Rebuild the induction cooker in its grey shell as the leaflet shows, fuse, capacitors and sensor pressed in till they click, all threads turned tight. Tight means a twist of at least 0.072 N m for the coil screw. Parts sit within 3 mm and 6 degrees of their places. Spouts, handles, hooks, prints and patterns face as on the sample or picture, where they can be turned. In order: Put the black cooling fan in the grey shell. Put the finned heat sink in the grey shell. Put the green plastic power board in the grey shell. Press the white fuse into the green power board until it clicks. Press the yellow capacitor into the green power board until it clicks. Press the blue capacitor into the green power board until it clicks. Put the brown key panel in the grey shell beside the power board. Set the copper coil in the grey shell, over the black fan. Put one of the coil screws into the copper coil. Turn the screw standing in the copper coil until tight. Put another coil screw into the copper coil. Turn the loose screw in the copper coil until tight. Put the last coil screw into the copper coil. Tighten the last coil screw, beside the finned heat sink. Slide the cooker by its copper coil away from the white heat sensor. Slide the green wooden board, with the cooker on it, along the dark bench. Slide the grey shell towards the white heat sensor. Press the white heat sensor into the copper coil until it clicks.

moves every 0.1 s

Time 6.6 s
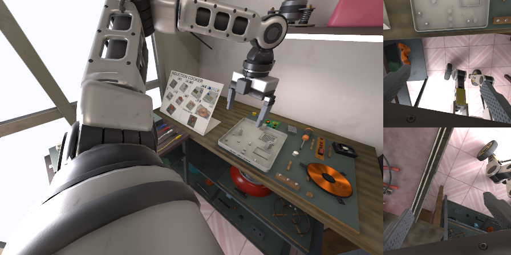C538 R605578175500600500401500511110e564530116 L540554339500600500550500414110e469489340 E560538

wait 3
E498500
E486501
E465502
E437504
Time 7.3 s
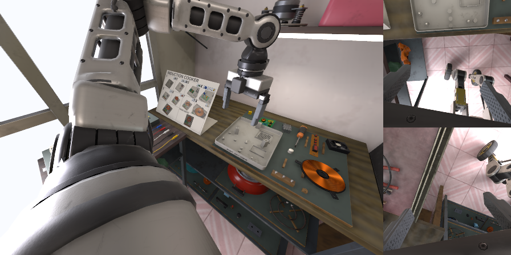C538 R608578181500600500400500506110e570530120 L534554341500600500555500416110e463489338 E557538

E409505
E383507
E362509
E345510
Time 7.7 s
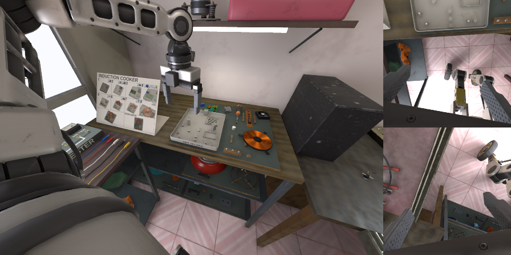C540 R618577235500600500408500461110e611530164 L481554345500600500586500450110e418488311 E530540

E335510
E331510
E334510
E342510
